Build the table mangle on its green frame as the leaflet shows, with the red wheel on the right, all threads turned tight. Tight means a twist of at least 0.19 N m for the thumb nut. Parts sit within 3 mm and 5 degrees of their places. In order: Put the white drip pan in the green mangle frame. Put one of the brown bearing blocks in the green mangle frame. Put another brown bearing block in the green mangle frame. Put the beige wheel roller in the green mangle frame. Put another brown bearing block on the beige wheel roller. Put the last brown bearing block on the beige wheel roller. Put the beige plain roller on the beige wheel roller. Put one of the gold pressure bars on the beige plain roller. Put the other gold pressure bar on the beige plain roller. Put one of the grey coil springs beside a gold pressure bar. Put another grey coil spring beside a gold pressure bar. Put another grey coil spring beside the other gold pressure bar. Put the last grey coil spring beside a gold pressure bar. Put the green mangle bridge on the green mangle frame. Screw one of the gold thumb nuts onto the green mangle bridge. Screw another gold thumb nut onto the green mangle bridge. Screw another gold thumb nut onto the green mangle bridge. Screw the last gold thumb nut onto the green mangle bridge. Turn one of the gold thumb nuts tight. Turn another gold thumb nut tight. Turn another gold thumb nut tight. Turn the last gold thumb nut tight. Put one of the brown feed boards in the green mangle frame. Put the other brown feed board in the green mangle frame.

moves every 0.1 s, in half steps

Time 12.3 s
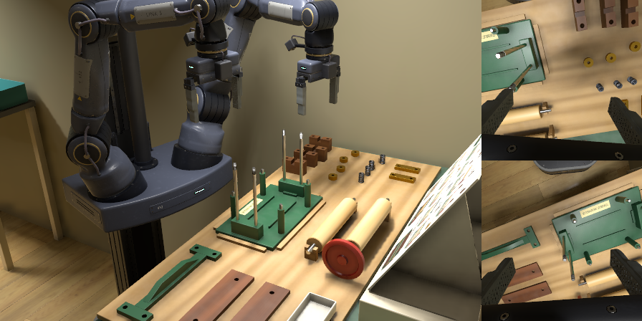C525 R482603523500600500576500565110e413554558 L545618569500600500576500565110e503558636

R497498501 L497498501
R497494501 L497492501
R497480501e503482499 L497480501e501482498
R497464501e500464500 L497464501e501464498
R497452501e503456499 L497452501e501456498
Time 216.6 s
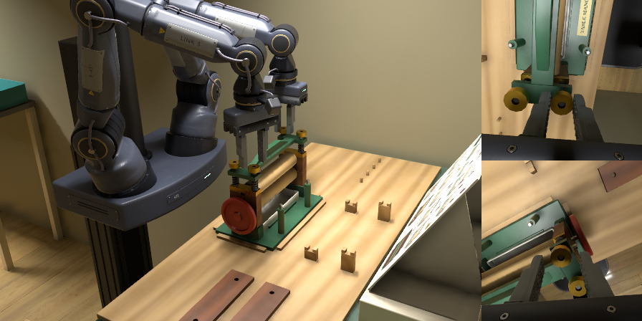C525 R501627507500600500418500443041e429540517 L522631562500600499416500554025e449551580

R502518501 L497500501500458500500
R499514502 L497500501500426500500
R497508501 L499500502500442500500
hold
hold
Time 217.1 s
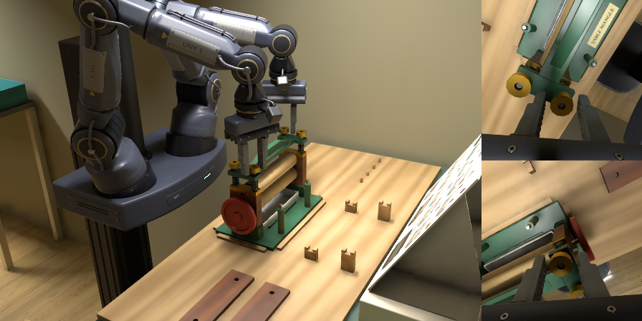C525 R501631506500600500418500443036e430541517 L522631562500600499402500518036e447555575

R499498502500500500476 L499500502500500500476
R499498502
hold
hold
L499498502
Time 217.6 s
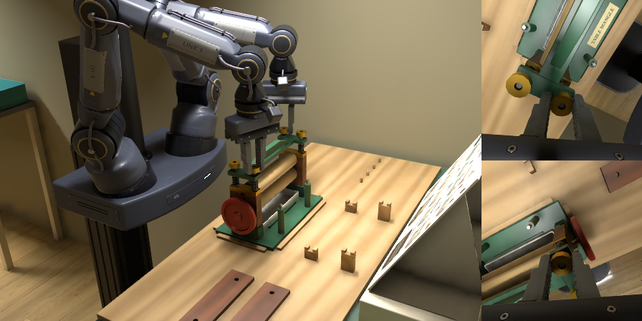C525 R501631507500600500418500443023e430541517 L522631562500600500402500518023e447555575

hold
R497498501500508500500 L499498502500508500500
R497498501500546500500 L499498502498546499500e506486516
R497498501500588500500 L499498502498588499500
R499498502500606500500 L499498502501606498500
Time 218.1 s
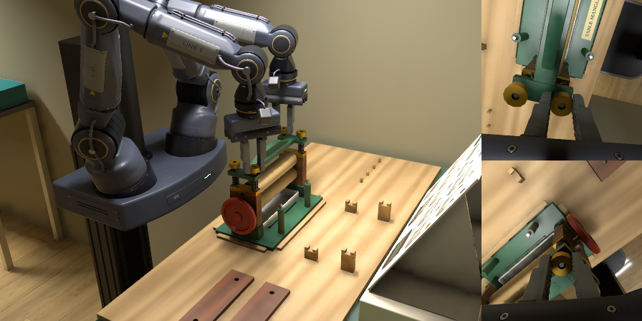C525 R501631507500600500404500473023e430541519 L522631562500600500413500550023e449552579

R499498502500612500500 L499498502499610497500
R499498502500608500500 L499498502498608499500
R499498502500612500500e510496528 L499498502498612499500e535468550
R499498502500610500500 L499498502498610499500
R499498502500608500500 L499498502498608499500
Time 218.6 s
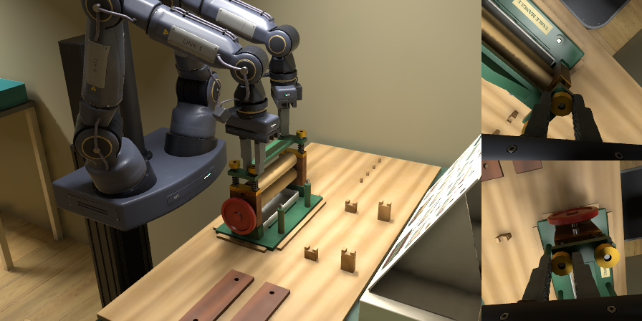C525 R501631507500600500429500571023e432540525 L522631562500600500501500600023e457542593

R499498502500608500500 L500498500498608499500
R499498502500612500500 L500498500498610499500e539482545
R499498502500612500500 L500498500498612499500
R500498500500608500500e515500535 L500498500498608499500
R500498500500610500500 L500498500498610499500
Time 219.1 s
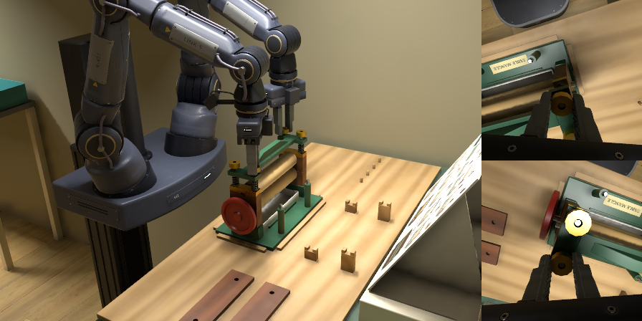C525 R501631507500600500526500596023e435539532 L522631562500600500587500549023e468537606

R500498500500608500500 L498498499498608499500e532494531
R500498500500612500500 L498498499498610499500
R500498500498610499500 L498498499498608499500
R500498500498608499500 L498498499498608499500
R500498500500608500500 L498498499498610499500e524500521
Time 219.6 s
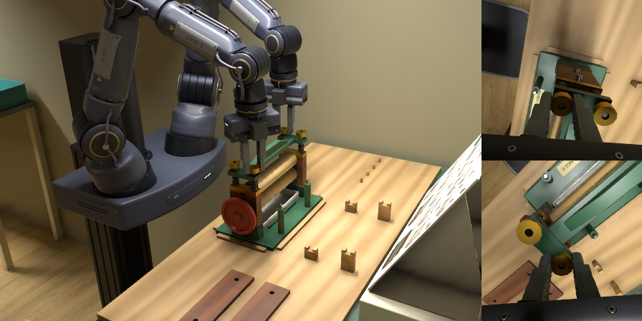C525 R501631507500600500596500527023e439540542 L522631562500600500587500451023e477536615

R498498499500612500500 L498498499498612499500
R498498499498610499500e529514550 L497498501498610499500
R498498499498612499500 L497498501498610499500
R498498499500610500500 L497498501498610499500
R498498499500610500500 L497498501498612499500e516504513
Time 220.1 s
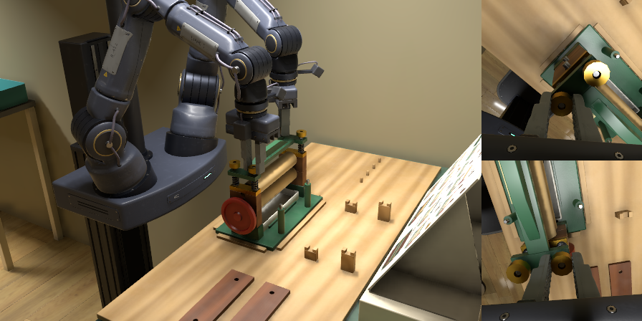C525 R502631507500600500578500437023e446543554 L522631562500600500510500401023e483537620

R498498499498608499500 L497498501498608499500
R498498499497608501500 L497498501498608499500
R497498501500604500500 L497498501498604499500
R497498501498562499500 L497498501498562499500
hold
